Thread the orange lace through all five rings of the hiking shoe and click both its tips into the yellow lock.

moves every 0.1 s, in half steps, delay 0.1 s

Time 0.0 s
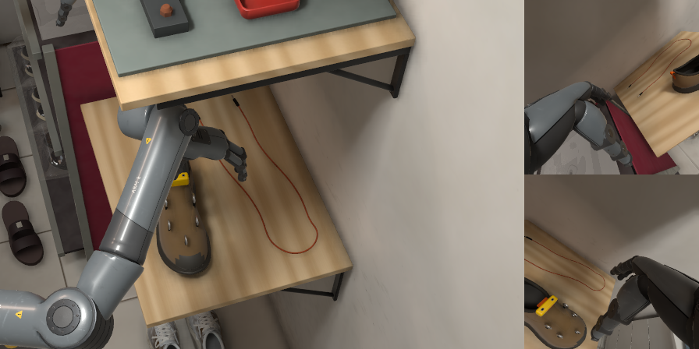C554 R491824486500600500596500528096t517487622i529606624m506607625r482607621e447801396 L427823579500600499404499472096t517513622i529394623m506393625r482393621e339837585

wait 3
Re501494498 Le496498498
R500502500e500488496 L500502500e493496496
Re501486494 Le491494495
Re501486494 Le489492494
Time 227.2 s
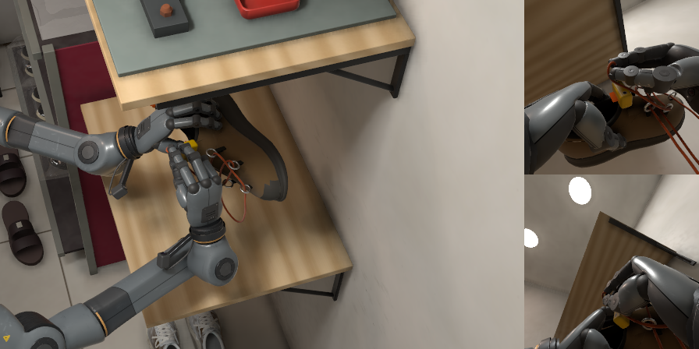C554 R479808481454463580530408475000t518537623i524555626m506553624r486542556e422846408 L492817500598520508481598491058t517491624i527419625m506415625r484412621e365852536

R509500504 Li500527494r494506500
R507500504498502499500 Li500527494r494506500
R505502503 Li500527494r494506500
Li500527494r494506500
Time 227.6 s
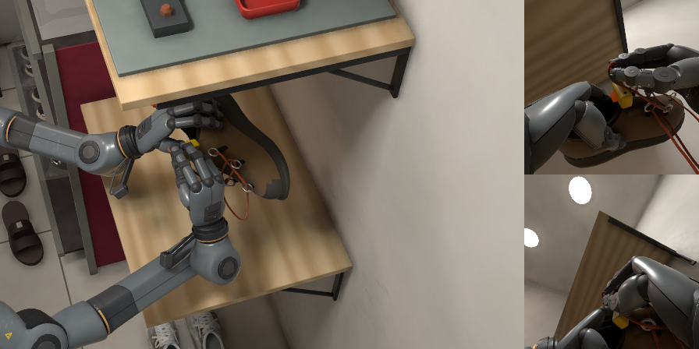C554 R480808481453464581529408475000t519537623i524555626m506553624r486542556e423845408 L492817501598520509481598491058t517491624i527419625m506415625r484412621e365852536

Lt507449484i500527494r494506500
Li500527494r494506500
Li500527494r494506500
Li500527494r494506500
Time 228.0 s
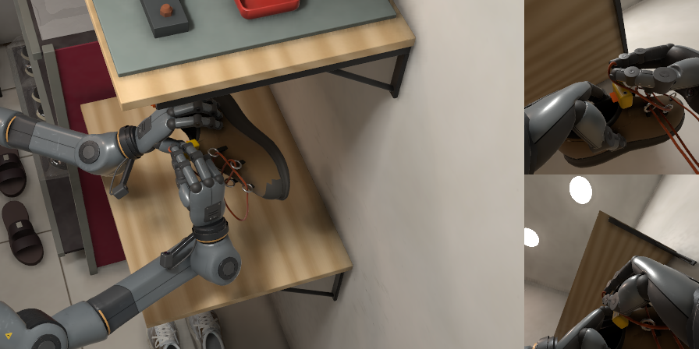C554 R480808481453464581529408475000t519537623i524555626m506553624r486542556e423845408 L492817501598520509481598491058t517491624i527419625m506415625r484412621e365852536

Li500527494r494506500
R503502502499500502500t502530486i498480491m500486492r500501500 Li500527494r494506500
R506502502501496503500t503532485i498479491m500485492 Li500527494r494506500
R507500500501492503500t503533484 Li500527494r494506500
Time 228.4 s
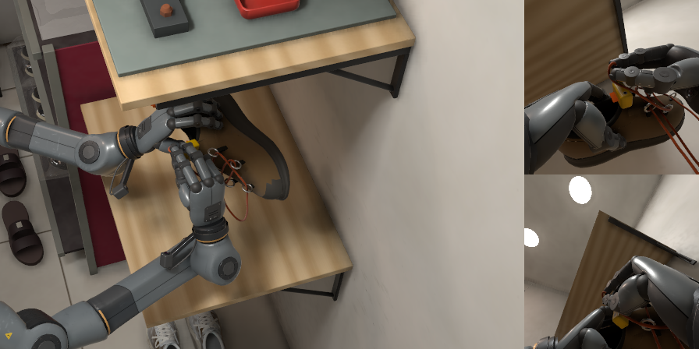C554 R480808481452463580530408475000t519537623i524555626m506553624r486543556e423845409 L492817500598520509481598491058t517491624i527419625m506415625r484412621e365852536

R506500502501492503500i498478490 Li500527494r494506500
R506502502501492503500i498477490m500484491 Li500527494r494506500
R508502503 Li500527494r494506500
R509502504 Li500527494r494506500
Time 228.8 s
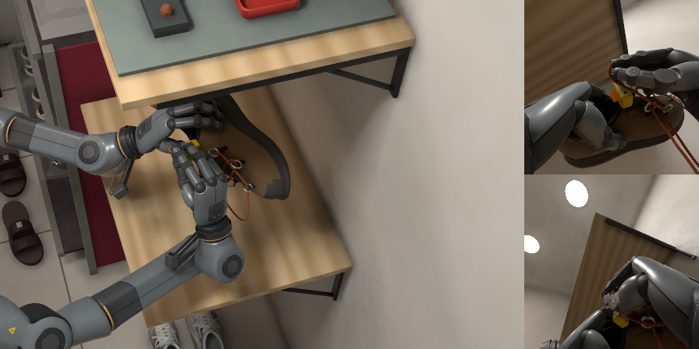C554 R480808481448462576532408476000t519537623i524555626m506553624r486543556e424843411 L492817501598520509481598491058t517491624i527419625m506415625r484412621e365852536

R508504505 Li500527494r494506500
R508504505 Li500527494r494506500
Lt505449484i498528493m500514497r501508500
hold
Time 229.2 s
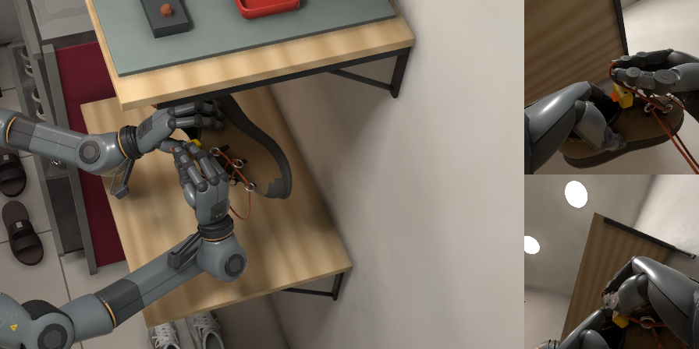C554 R481808481448462576532408476000t519538623i524555626m506553624r486543556e425842412 L493817501597520509481598491058t516491624i527419625m506415625r484412621e365852536

R506502502
hold
hold
hold
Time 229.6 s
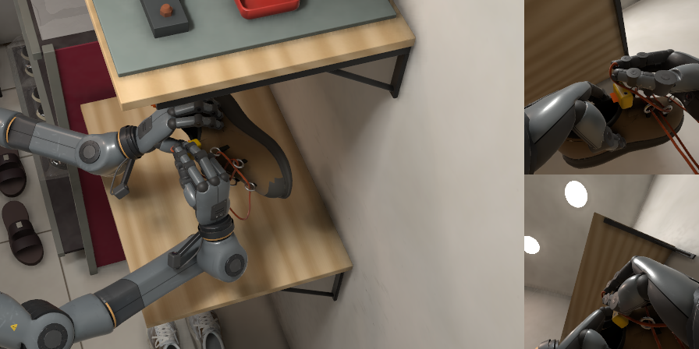C554 R481808481448462576532408476000t519538623i524555626m506553624r486543556e425842412 L493817501597520509481598491058t516491624i527420625m506415625r484412621e365852536

R508502503504500498500t503536481i498475489m500482490
R508504503507498493500t504539478i498473487m500481488
R507504504509498489500m500481488
R507504504509500489500t504539478i498472487m500480488
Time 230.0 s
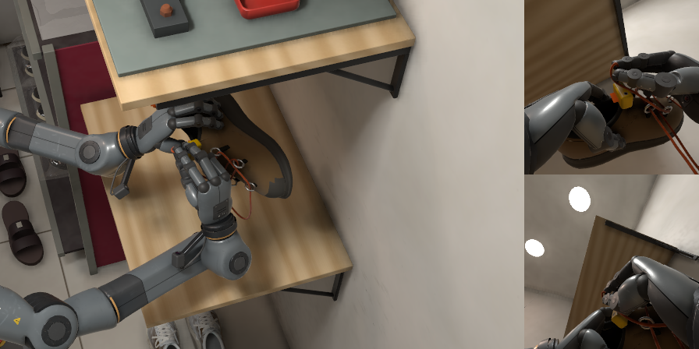C554 R481809481444461573528408472000t520538623i524556626m506552624r486543556e427840416 L493817501597520509481598491058t515491624i527420625m506415625r484412621e365852536

R507504504
R508504503
R509504504
R510502507
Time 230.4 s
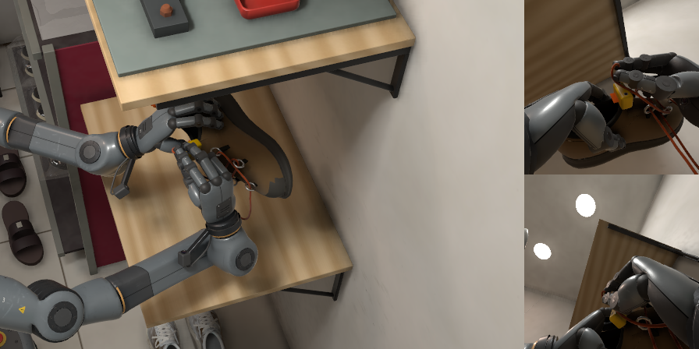C554 R482809481443460572526408470000t520539623i524556627m506552625r486543556e429837419 L493817501597520510481598491058t515492624i527420625m506415625r484412621e365852536

R508502505
hold
hold
hold
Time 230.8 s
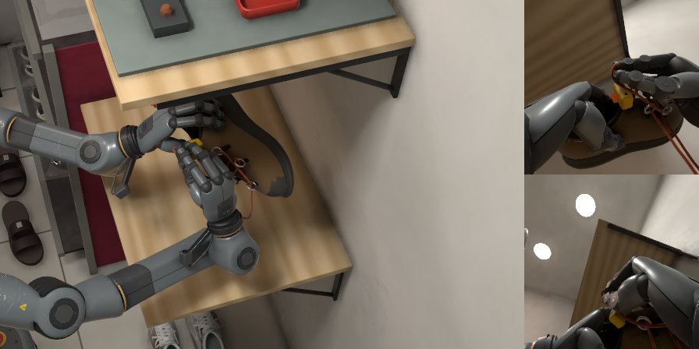C554 R482809482443460572526408470000t521539623i524556627m506552625r486543556e429837420 L493817501597520510480598490058t515492624i527420625m506416625r484413621e365852536

hold
R505504503501502498500
R505506503503504495500
R505506503504506493500
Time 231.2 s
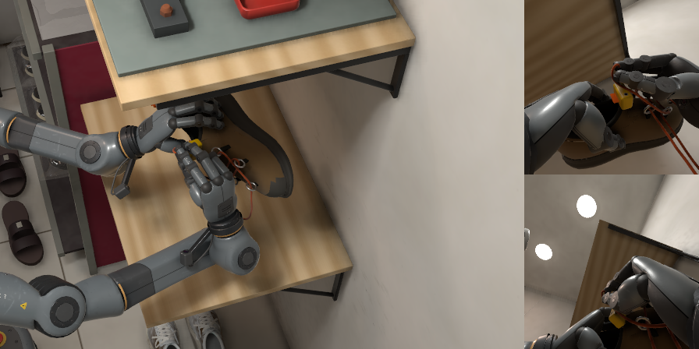C554 R482809482442460572523408468000t521539623i524556627m506552625r486543556e430836421 L493817501597520510480598491058t514492624i527420625m506416625r484413621e365852536

R505506503504506493500t503539477
hold
hold
Rt502539478
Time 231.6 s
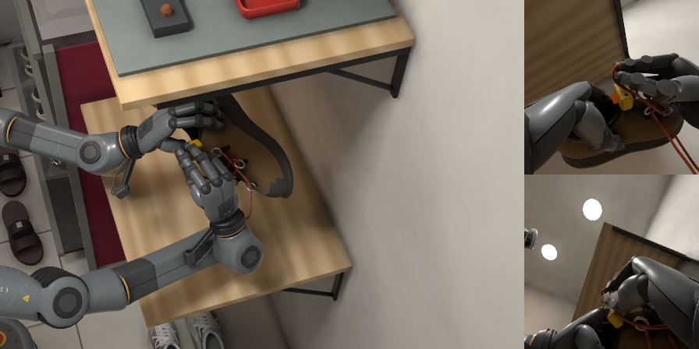C554 R482810482442461572520408465000t521539623i524557627m506552625r486543556e430834423 L493817501597520510481598491058t514492624i527421625m506416624r484413621e365852536

hold
hold
R506502506500502500500t504544473i497467484m500477485
R508504505t504545471i497466483m500477484
R510504507498502499500m500476484
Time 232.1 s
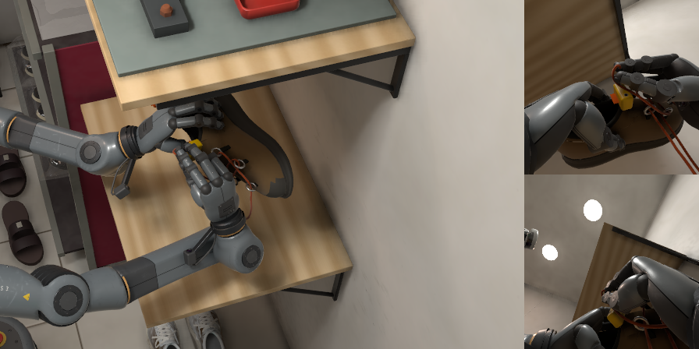C554 R482810482442460571519408465000t521539623i524557627m506552625r486543556e431833425 L493817501597520510481598491058t514492624i527421625m506416624r484413621e365852536

R508504505
R507504504500502500500
hold
hold
